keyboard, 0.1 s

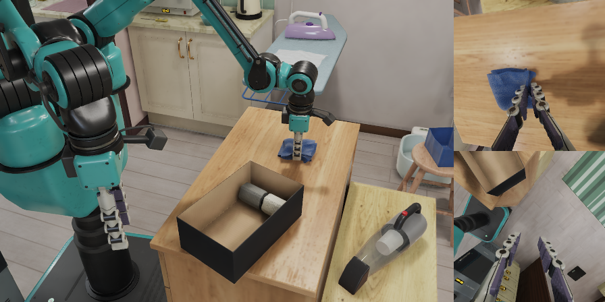R -185 458 458, 1 100 1, 13 1 -99, 40. L 177 688 965, 3 99 14, -20 15 -97, 8. Camera 715, -2 57 82, 100 4 0

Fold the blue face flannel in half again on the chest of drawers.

L> x2
